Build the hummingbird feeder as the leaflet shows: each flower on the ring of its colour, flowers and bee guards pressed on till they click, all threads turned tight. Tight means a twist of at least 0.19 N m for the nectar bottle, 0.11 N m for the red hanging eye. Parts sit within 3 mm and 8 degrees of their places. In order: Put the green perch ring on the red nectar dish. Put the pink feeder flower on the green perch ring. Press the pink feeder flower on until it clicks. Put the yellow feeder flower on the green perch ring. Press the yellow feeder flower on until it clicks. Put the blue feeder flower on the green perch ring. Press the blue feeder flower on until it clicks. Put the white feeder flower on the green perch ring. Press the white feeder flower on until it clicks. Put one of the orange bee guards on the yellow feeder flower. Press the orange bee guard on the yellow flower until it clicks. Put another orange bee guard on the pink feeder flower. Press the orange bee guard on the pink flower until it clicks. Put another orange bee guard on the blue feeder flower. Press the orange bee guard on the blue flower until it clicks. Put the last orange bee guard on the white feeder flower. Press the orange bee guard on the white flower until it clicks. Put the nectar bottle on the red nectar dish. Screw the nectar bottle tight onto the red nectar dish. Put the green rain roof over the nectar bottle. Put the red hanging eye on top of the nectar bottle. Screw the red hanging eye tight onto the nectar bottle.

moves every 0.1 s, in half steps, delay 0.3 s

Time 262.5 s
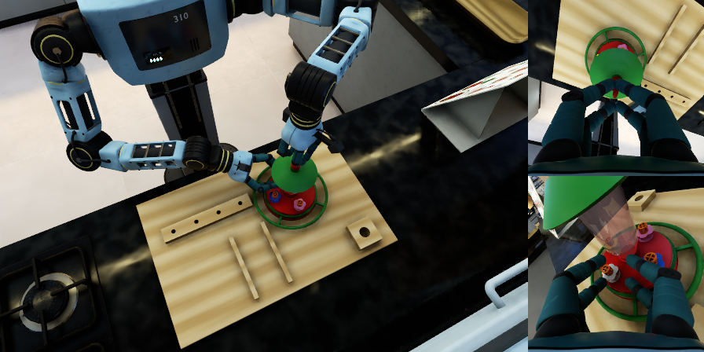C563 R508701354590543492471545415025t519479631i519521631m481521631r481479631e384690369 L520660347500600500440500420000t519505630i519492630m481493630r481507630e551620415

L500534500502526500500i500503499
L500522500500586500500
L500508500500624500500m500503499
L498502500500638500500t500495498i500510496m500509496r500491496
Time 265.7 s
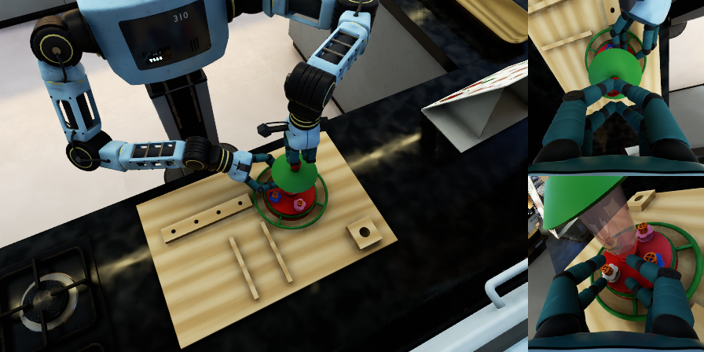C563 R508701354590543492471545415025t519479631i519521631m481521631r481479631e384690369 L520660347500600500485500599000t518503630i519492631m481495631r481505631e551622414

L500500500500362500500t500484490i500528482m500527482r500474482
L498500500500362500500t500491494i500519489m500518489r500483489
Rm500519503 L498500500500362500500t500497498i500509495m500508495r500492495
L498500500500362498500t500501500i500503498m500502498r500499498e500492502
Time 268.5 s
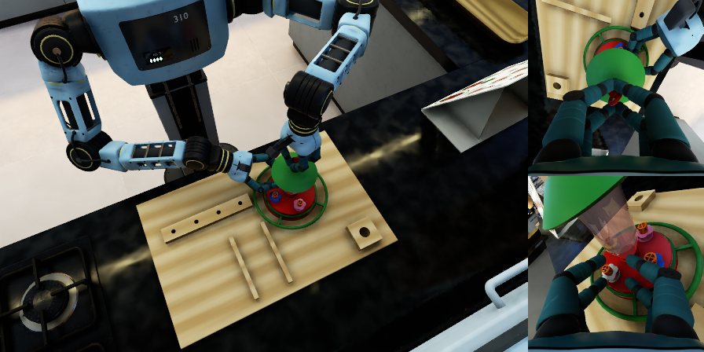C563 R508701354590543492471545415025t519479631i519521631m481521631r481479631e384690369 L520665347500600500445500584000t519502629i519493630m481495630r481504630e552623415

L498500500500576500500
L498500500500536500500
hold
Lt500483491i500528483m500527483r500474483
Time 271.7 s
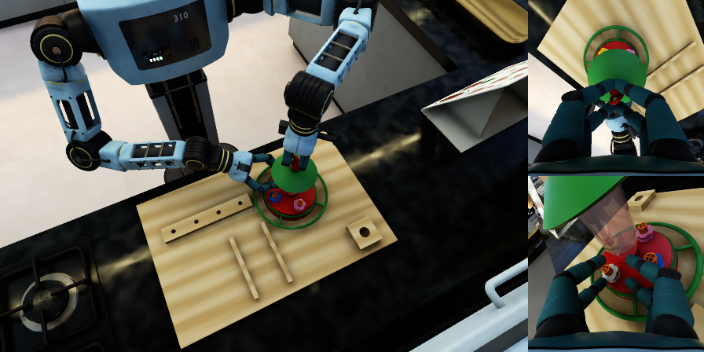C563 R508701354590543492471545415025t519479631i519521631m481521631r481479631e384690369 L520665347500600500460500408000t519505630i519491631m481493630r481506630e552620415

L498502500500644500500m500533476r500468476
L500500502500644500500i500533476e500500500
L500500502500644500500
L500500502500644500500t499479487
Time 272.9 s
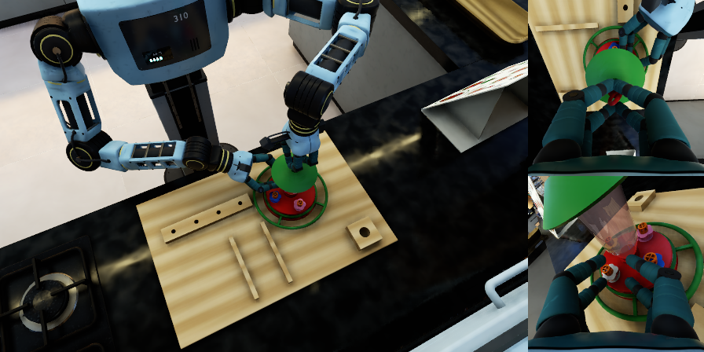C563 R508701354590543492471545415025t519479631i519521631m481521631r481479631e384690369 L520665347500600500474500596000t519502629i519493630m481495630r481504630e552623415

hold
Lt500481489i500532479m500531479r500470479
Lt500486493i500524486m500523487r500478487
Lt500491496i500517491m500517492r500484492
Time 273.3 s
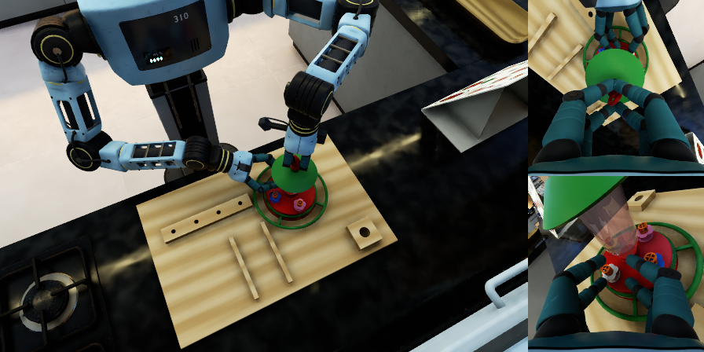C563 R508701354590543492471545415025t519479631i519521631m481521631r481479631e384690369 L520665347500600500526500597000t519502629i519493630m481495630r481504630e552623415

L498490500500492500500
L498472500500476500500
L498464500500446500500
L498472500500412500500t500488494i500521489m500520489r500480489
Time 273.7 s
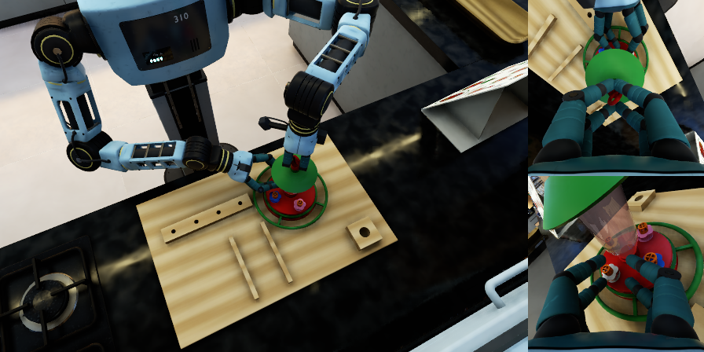C563 R508701354590543492471545415025t519479631i519521631m481521631r481479631e384690369 L520665347500600500527500596000t519503630i519492631m481494630r481505630e552623415

L500486500500384500500t500485492i500525486m500524486r500476486
L500496500500370500500t500483491i500528483m500527483r500473483
L500500500500364500500t500481489i500531480m500530480r500471480
L500500502500362500500t500480487i500534477m500533477r500468477e500488502
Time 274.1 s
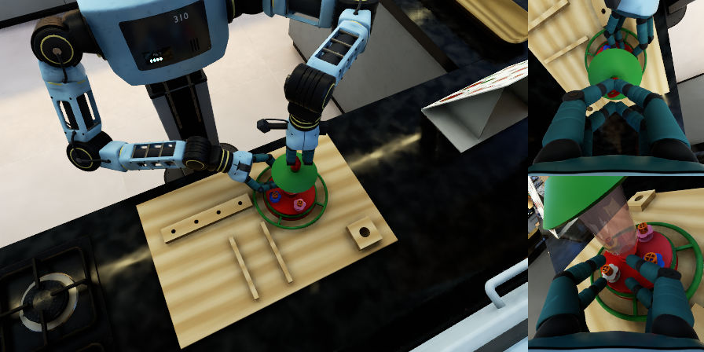C563 R508701354590543492471545415025t519479631i519521631m481521631r481479631e384690369 L520661347500600500494500600000t519503630i519492631m481494631r481505630e551621414

L500500500500362500500t500481488i500532478m500530478r500470478
L500500500500362500500t500488492i500523486m500522486r500479486
L498500500500362500500t500494497i500514493m500513493r500488493
L498500500500362500500t500501500i500504498m500503498r500498498
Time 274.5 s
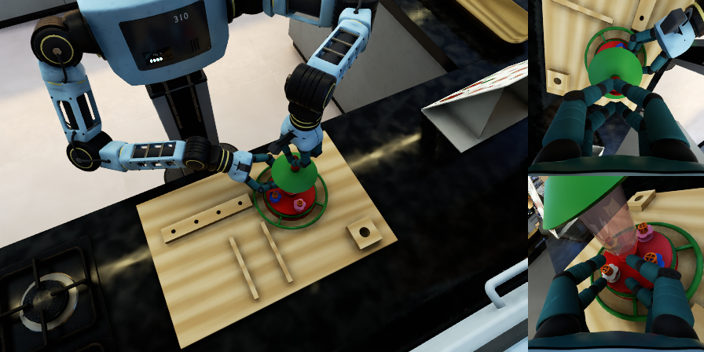C563 R508701354590543492471545415025t519479631i519521631m481521631r481479631e384690369 L520660347500600500426500567000t519502629i519492631m481495631r481504630e551621414

L498500500500362500500t500502500i500502498m500501498r500499498
L500500500500362498500
L500500502500362498500
L500500502500362498500m500502499r500498499e498488500
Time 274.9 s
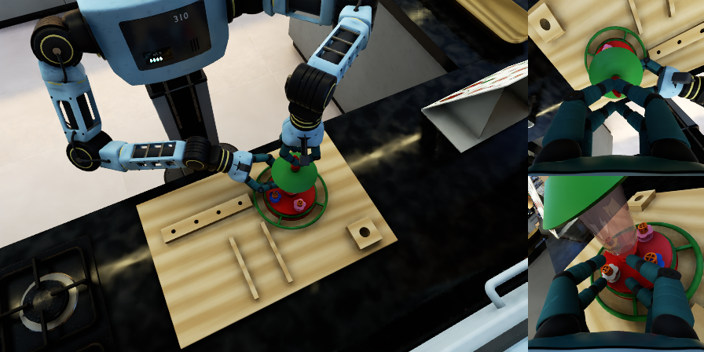C563 R508701354590543492471545415025t519479631i519521631m481521631r481479631e384690369 L520660347500600500400500495000t519504630i519492631m481494631r481506630e551619415

L498500500500362500500
L498498500500362500500t500499500
L498510500500386500500t500502501i500500501m500499501r500502501
L500528500500428500500
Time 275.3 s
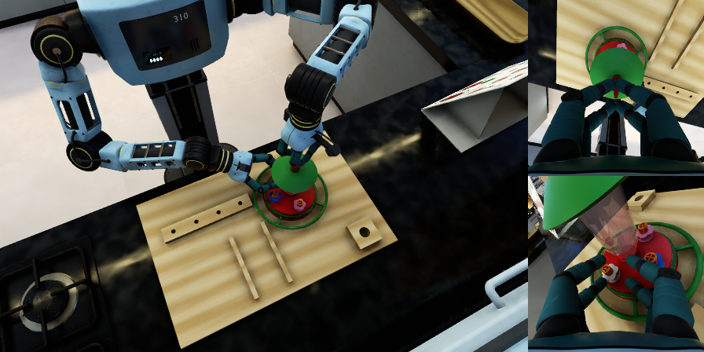C563 R508701354590543492471545415025t519479631i519521631m481521631r481479631e384690369 L520660347500600500433500426000t519505630i519492630m481493630r481506629e551618415

Rm500518503 L500536500500490500500m500500501r500501501
L500528500500558500500t500500501i500502501m500501501
L498514502500606500500t500499500i500503500m500502500r500499500
L498504500500632500500t500502500i500501500m500499500r500502500
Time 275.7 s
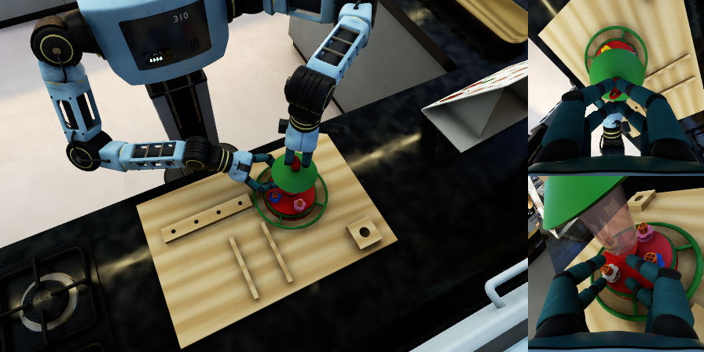C563 R508701354590543492471545415025t519479631i519521631m481521631r481479631e384690369 L520663347500600500486500401000t519507630i519491631m481492631r481508630e551618415

Rm500518502 L498502500500640500500t500493496i500514493m500513493r500488494e500502500
L498502500500644500500t500484491i500526483m500526484r500475485
L498500502500644500500t499478486i500533474m500533475r500467476
L498500502500644500500i500532476r500469478
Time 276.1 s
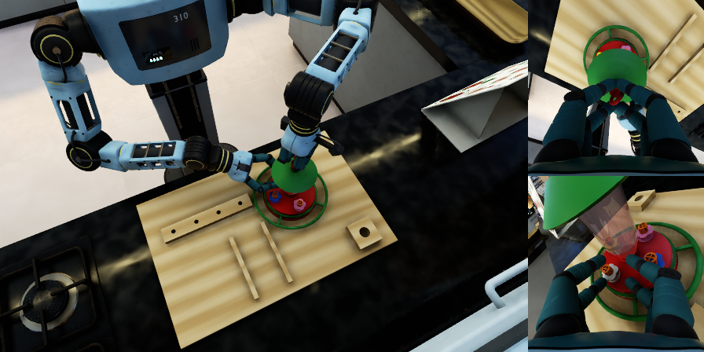C563 R508701354590543492471545415025t519479631i519521631m481521631r481479631e384690369 L520665347500600500435500424000t519507630i519492632m481493631r481508630e552620415

L500500502500644500500m500532476
L500500502500644500500t500479488m500532477r500469478
L500500502500644500500
L500500500500644500500
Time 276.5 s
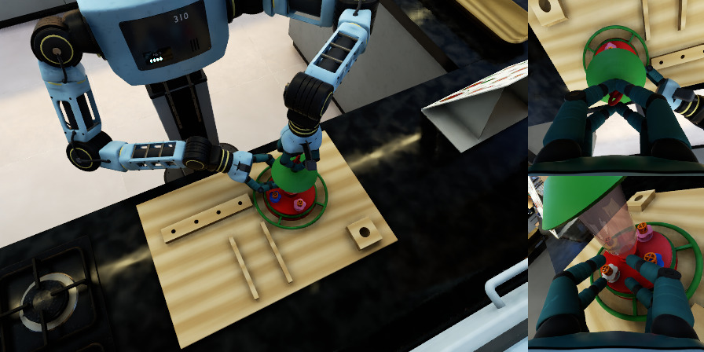C563 R508701354590543492471545415025t519479631i519521631m481521631r481479631e384690369 L520666347500600500400500495000t519504629i519495630m481496630r481505629e552621415

L500500500500644502500e500500500
L500500500500644502500i500532476
L500500500500618500500
L498500500500576500500t499485492i500527483m500525484r500474484
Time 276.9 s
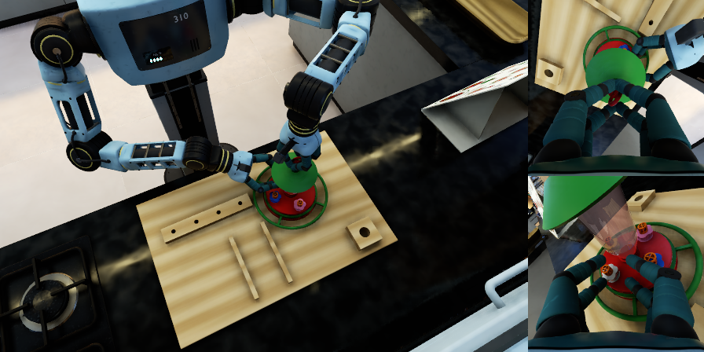C563 R508701354590543492471545415025t519479631i519521631m481521631r481479631e384690369 L520666347500600500429500570000t519504629i519495630m481496630r481505629e552622415

Lt499489495i500521488m500519489r500480489
Lt499487493i500525485m500522486r500476486
Lt499485491i500529481m500525483r500473482
Lt498483489i500532478m500528480r500469479
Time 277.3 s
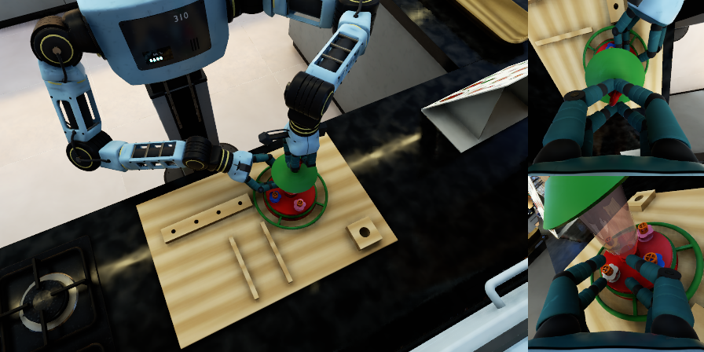C563 R508701354590543492471545415025t519479631i519521631m481521631r481479631e384690369 L520666347500600500482500598000t520503629i519494631m481497630r481507630e552622415

L498500500500494500500t499483489i500532477m500528479r500469478
L498500500500458500500t499493495i500521487m500517489r500480488
L498496500500422500500t499514502i500495498m500491500r500505499
L498474500500426500500t499527503i500476501m500472502r500524501
R496506499 L502448502500454500500i500473501m500471501r500526501
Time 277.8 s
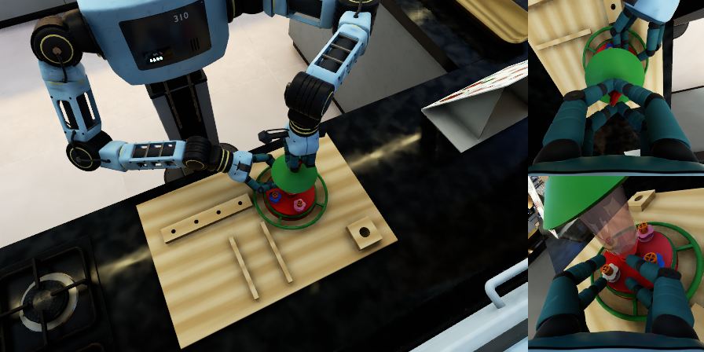C563 R508701354590543492471545415025t519479631i519521631m481521631r481479631e384690369 L520666347500600500484500599000t520502629i519493631m481497629r481507630e552622415

R482484502 L517436512500482500500t499519501m500475501
R461462503 L537442527m500489500
R424458508 L562460547
R392466512m500498500 L583478561
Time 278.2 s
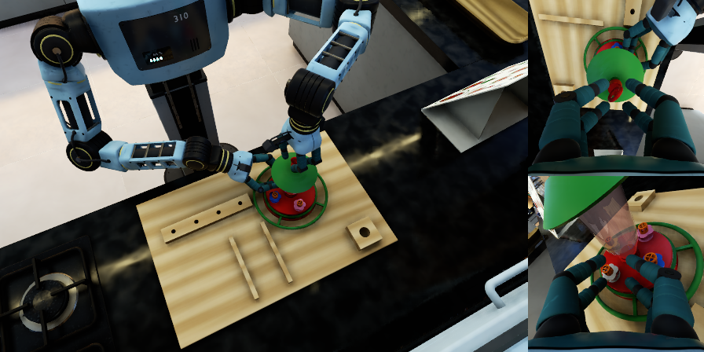C563 R508701354590543492471545415025t519479631i519521631m481521631r481479631e384690369 L520662347500600500449500586030t519524631i519478631m481478631r481522631e552621415

R367484517m500487498 L592490571
R360492518m500485498 L592496569
R375498516m500489498 L581500559
R397498513 L566500547
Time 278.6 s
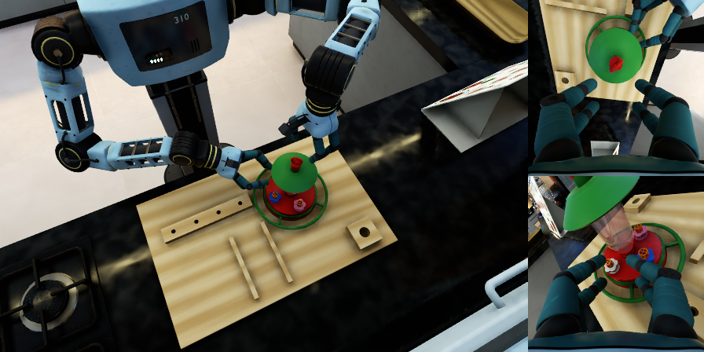C563 R501697354590544492470545416025t519479631i519521631m481537633r481479631e375689369 L527655351499600500447500585050t518533631i519467631m481467631r481532631e555619422

R434500509 L542502530
hold
R488500502
hold
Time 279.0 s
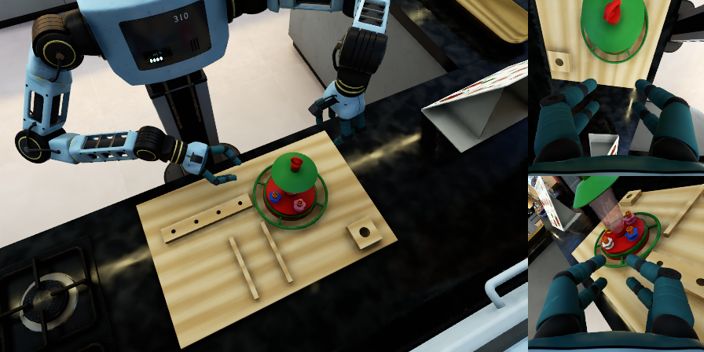C563 R478695357590544492470545416025t519479631i519521631m481522631r481479631e353682371 L543654362499600499447500585050t518533631i519467631m481467631r481533631e560621434

hold
hold
hold
L497498504
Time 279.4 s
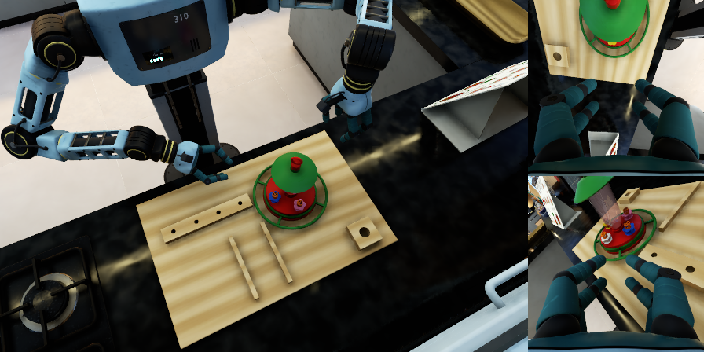C563 R474695357590544492471545416025t519479631i519521631m481522631r481479631e349679371 L546654364499600500447500585050t518533631i519467631m481467631r481533631e560621436

hold
L497496504
hold
hold
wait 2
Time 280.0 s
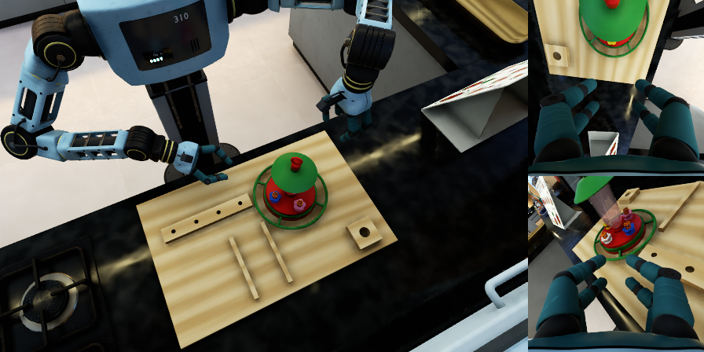C563 R474695357590544492471545416025t519479631i519521631m481522631r481479631e349679371 L546654364500600500447500585050t518533631i519467631m481467631r481533631e560621436

hold
hold
hold
hold
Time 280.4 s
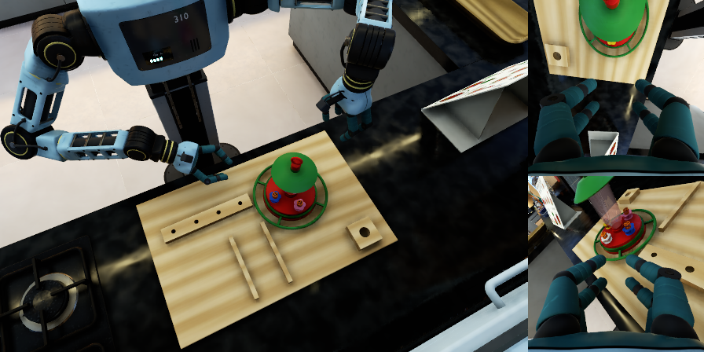C563 R474695357590544492471545416025t519479631i519521631m481522631r481479631e349679371 L546654364500600500447500585050t518533631i519467631m481467631r481533631e560621436

hold
hold
hold
hold
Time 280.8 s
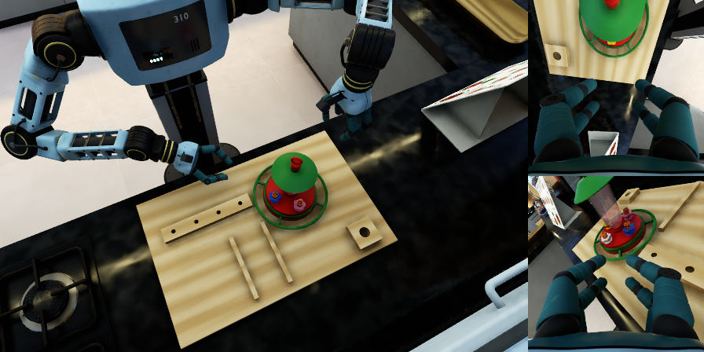C563 R474695357590544492471545416025t519479631i519521631m481522631r481479631e349679371 L546654364500600500447500585050t518533631i519467631m481467631r481533631e560621436

done
